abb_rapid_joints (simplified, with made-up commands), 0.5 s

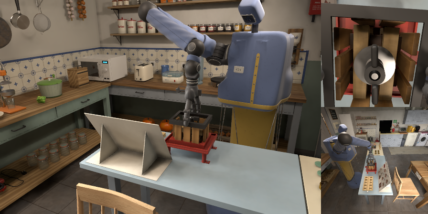R joints 127 32 -126 127 -61 16 -11, 611 -145 1049, 0 -1 -100, -98 -18 0, 147, tips 0 -86 178, 15 84 179, -15 84 179. Torso joints 710. Base. Camera 1665 417 1520, -76 -55 -33, -58 81 -3
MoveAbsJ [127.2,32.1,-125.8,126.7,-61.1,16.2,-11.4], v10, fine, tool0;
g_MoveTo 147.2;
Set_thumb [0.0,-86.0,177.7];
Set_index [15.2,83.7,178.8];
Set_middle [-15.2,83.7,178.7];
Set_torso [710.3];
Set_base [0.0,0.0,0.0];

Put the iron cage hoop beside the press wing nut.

MoveAbsJ [125.2,32.0,-126.2,126.8,-60.7,13.9,-11.4], v50, fine, tool0;
g_MoveTo 132.0;
Set_thumb [0.0,-52.3,183.7];
Set_index [15.2,58.7,183.8];
Set_middle [-15.2,58.6,183.7];
